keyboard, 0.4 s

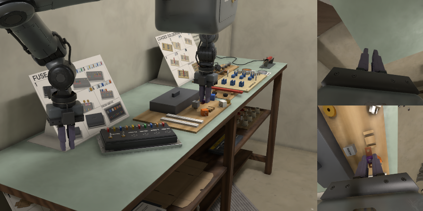R 211 577 1762, 0 100 0, 85 0 -53, 16. L -258 498 1092, 0 100 0, 91 0 41, 14. Base. Camera 649, 0 33 95, 100 -1 0

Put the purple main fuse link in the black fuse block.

R> a71 r8 s74 e9 x6
